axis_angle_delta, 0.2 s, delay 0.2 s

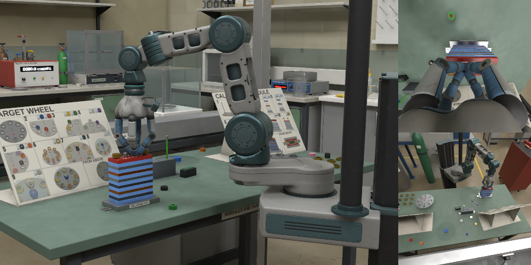R 552 54 1020, 0 0 -100, 97 26 0, 6, tips 0 -14 156, 12 0 157, 0 12 157, -14 0 157. Base. Camera -112 1550 1342, 30 -94 -16, -95 -30 1

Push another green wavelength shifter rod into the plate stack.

position: 0.0 0.0 0.0; gripper: 2.2; thumb: 0.0 -1.0 0.0; index: 1.1 0.0 0.0; middle: 0.0 1.1 0.0; ring: -1.0 0.0 0.0
base: 0.0 0.0 0.0
